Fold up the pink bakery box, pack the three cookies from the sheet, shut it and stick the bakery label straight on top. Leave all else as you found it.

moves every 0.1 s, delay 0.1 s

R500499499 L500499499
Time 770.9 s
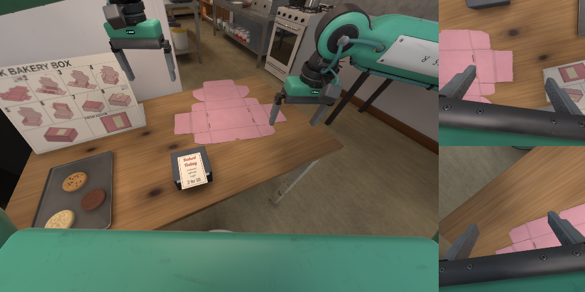C552 R553575329500600500400500503110e638531292 L452554352500600500400500503110e376511301

R500497499 L500497499
R500491499e499492501 L500491499e501492501
R500483499e499484501 L500482499e501484501
R500475499e499478501 L500475498e501478501
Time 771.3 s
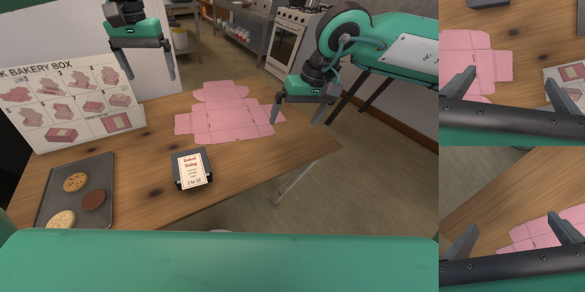C552 R553575329500600500400500503110e638531292 L452553352500600500400500503110e376511301

R500472498e499478501 L500473498e502478502
R500475499e499478501 L500475499e502479502
R500480499e499480501 L500479499e501480502
R499479499e499480502 L500479499e501479501
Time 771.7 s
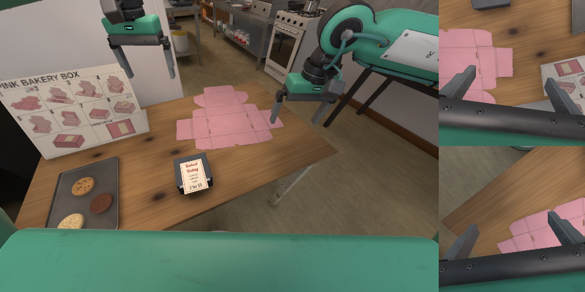C552 R553573329500600500400500503110e638531292 L452552352500600500400500503110e376511301

R499479499e499480502 L499479499e501480501
R500479499e499480501 L500479499e501480502
R500479499e500480501 L500479499e501480502
R500484499e500482501 L500484499e500481502
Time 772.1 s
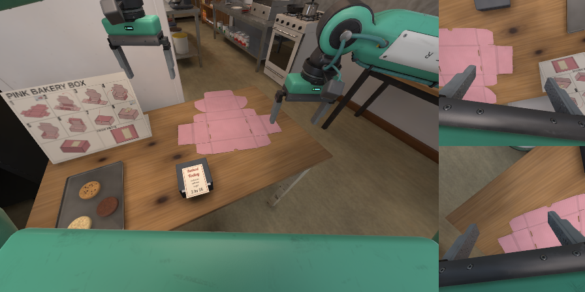C552 R553574329500600500400500503110e638531292 L452553352500600500400500503110e376511301

R500491499e500489501 L500491499e500489502
hold
hold
hold
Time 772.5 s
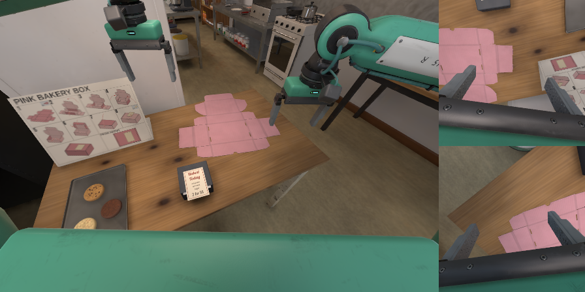C552 R553575329500600500400500503110e638532292 L452554352500600500400500503110e376512301

hold
hold
B503495503
B508486509
B515474516
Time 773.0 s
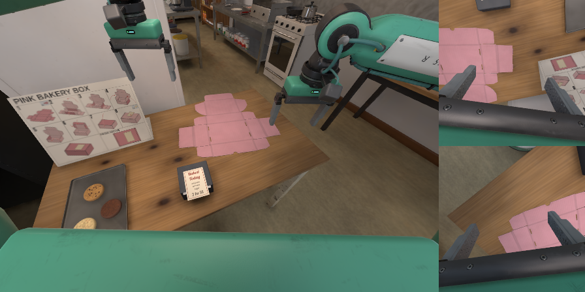C552 R553575329500600500400500503110e640532294 L452554353501600500400501503110e378512302

B522464523
B528455528
B532449532
B534446533
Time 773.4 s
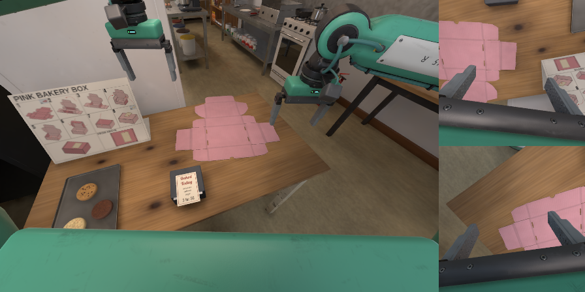C552 R554575329500600500400500503110e640532296 L452554353500600500400500503110e379512302

B534446534
R499499498 L499499498 B532448533
B529453530
B524461524
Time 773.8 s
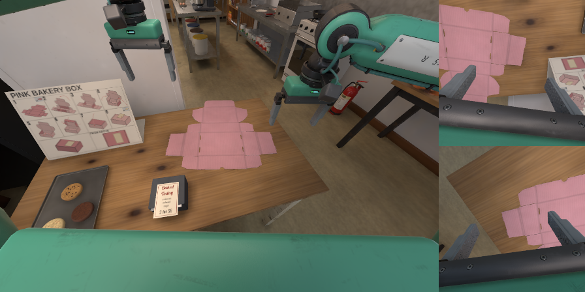C552 R553575329499600500400499503110e639531294 L452554352500600500400500503110e377512301

B518470518
B511482512
hold
hold
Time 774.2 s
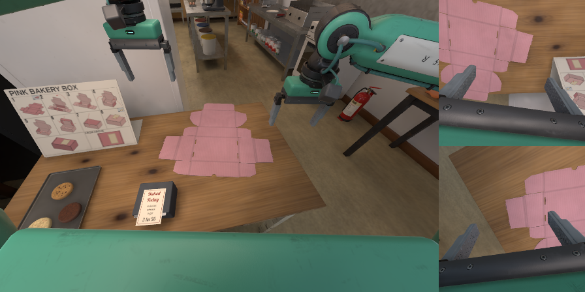C552 R553575328499600500400499503110e637531292 L452554352500600500400500503110e375511300

hold
L500499499
hold
hold
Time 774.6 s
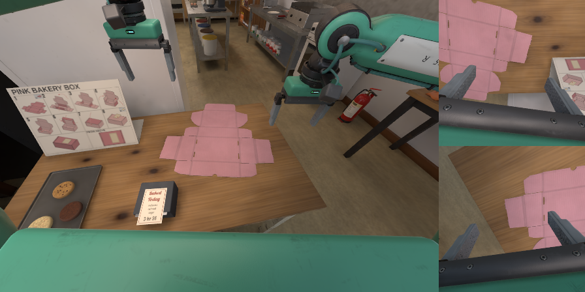C552 R553575329500600500400500503110e638532292 L452554352500600500400500503110e376512301

hold
hold
L499499499
L500500502501500499500
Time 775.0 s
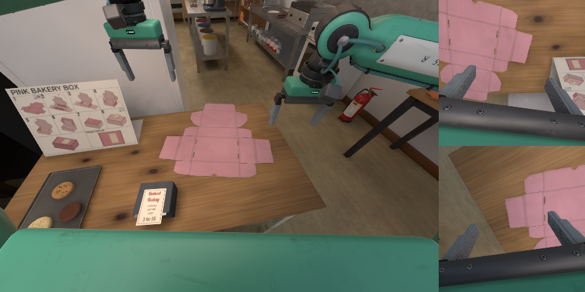C552 R553575329500600500400500503110e638532292 L452554352500600500400500503110e376512301

L502503507504501499500
L502505515507503498500
L503507523510505496500
L503509531514506495500
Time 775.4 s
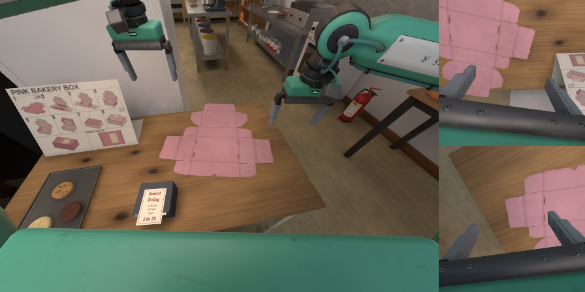C552 R553575329500600500400500503110e638532292 L453556357503600506400502506110e375514302

L503510537518508495500e495512503
L503508543522510495500e494513502
L503506549525512495500e493516502
L504503552528514497500
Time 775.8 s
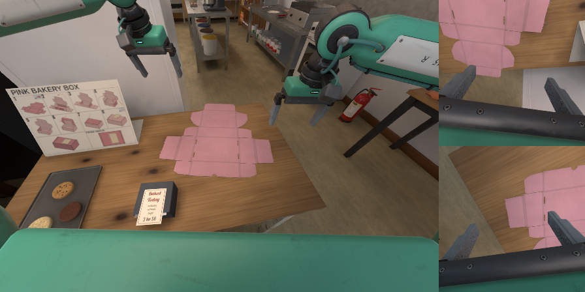C552 R553575329500600500400500503110e638532292 L455559374513594531402507520110e373519303

L503499553531516499500
L504494552534519501500
L504489548536521503500
L506485541538523506500
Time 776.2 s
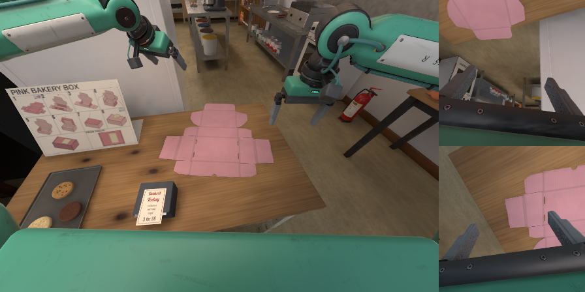C552 R553575329500600500400500503110e638531292 L457559395526573563410494544110e370528303

L508483533540524509500
L510483522541525512500
L511484512541526514500
L511485504540526516500
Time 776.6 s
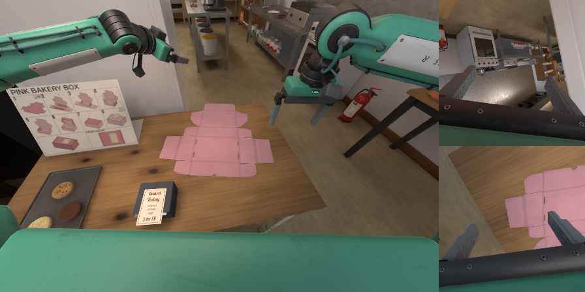C552 R553575329500600500400500503110e638531292 L460552408545536582432454557110e365537302

L508486498539524517500
L505489492538522518500
L502495487537521518500
L501501482535520518500
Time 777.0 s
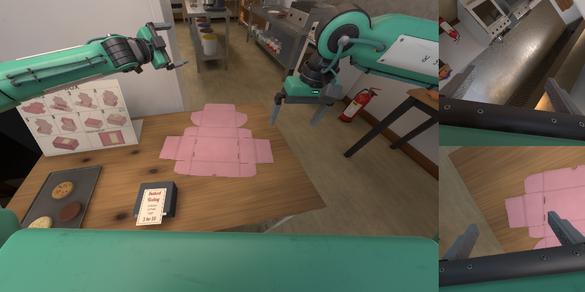C552 R553575329500600500400500503110e638531292 L463548407567505574466414537110e361546300

L500508478532519518500
L499513476529518517500
L498517476526517516500
L498520476523515515500
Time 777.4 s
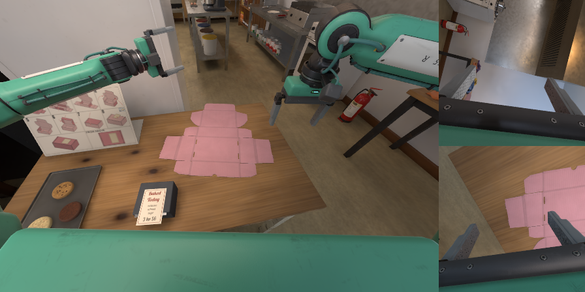C552 R553575329500600500400500503110e638531292 L463552398585495553495400498110e358552297

L497519478519513513500
L497518479516512510500
L497516482512510508500
L497513487509507507500
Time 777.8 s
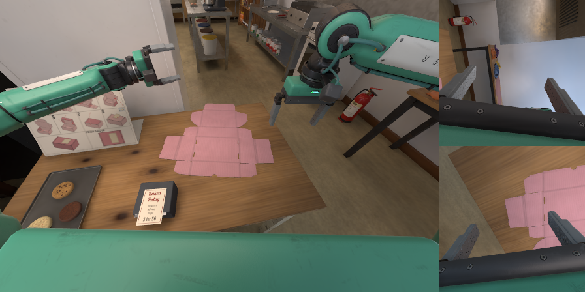C552 R553575329500600500400500503110e638531292 L462560389594498535509405471110e356555294

L498508491506505505500
L499504495503503502500
hold
hold
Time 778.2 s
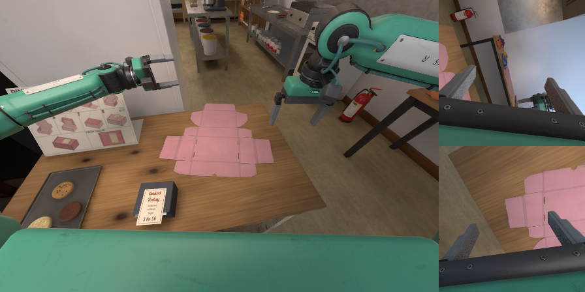C552 R553575329500600500400500503110e638531292 L461564386596501530512408463110e356556294

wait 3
L501498498
hold
L501498498
hold
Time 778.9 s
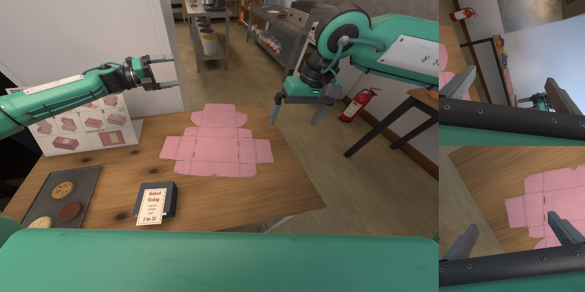C552 R553575329500600500400500503110e638531292 L461563386596501530512408464110e356556294

hold
R491511499500511500500 L510509490507506506500
R479523498501523501495 L522520481514512513500
R469535498502533501500 L532532473520518518500
R463541498502540501494e476503527 L536540469524522522500
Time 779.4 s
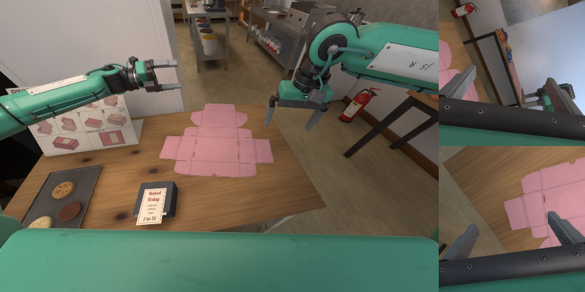C552 R548581329499600501403499524105e634533297 L467569382598509520518415450110e359555298

R459545497502544501500e471504531 L534547468526524525500
R459545496502544502494e465507532 L528549471527524526500
R459545496502544502500 L522552476527523526500
R459544497503544502494 L518553482527522526500
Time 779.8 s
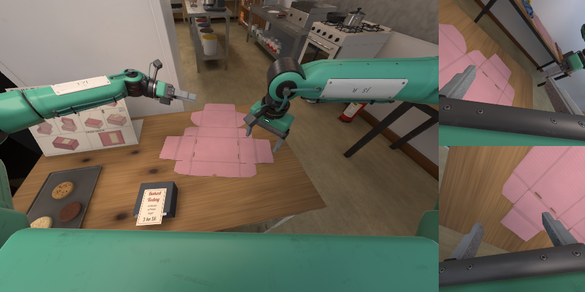C552 R531600327499600503435497576093e620535311 L479589369592540496519448417110e367551306

R460544497503543502500 L518554489526521526500
R461544497502541502493 L520554495524519525483
R466540498502532502500 L524550499521515522500
R470536499502523501500 L527546501517512518478
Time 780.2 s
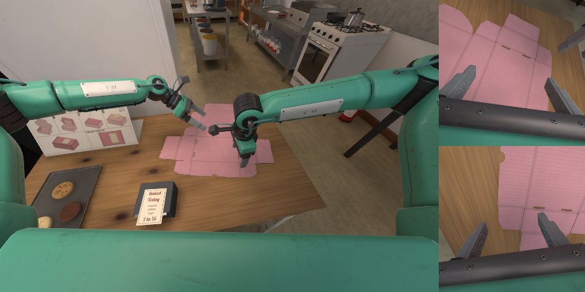C552 R514619326500600506490494599080e603544322 L487612365570571492503486401093e380546317

R474531499501512501500 L526539500511507512500e540494524
R478527500501505501500e475516510 L523533499505503506500
R486517500 L518524499502501502500
R494507499 L513517499
